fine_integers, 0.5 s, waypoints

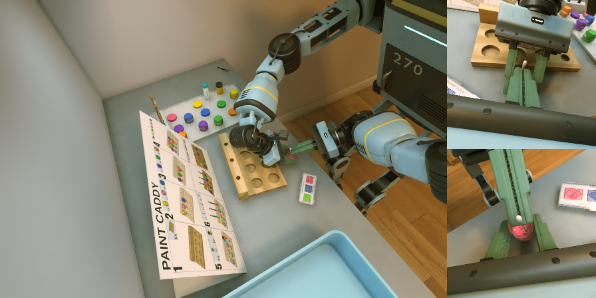R 469 -54 20, -71 27 -65, 36 93 -1, 35. L 469 -48 58, 84 -31 -44, -35 -94 0, 1. Base. Camera 818 270 683, -19 -56 -80, -90 43 -8
46860,-5449,1984,-4235,-22440,-1861,3494,46853,-4806,5812,24792,-4499,15463,120,0,0,0

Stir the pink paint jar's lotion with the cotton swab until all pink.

46821,-5455,1984,-4251,-22449,-1847,3115,46535,-5862,5826,24784,-4505,15463,0,5,-9,-1
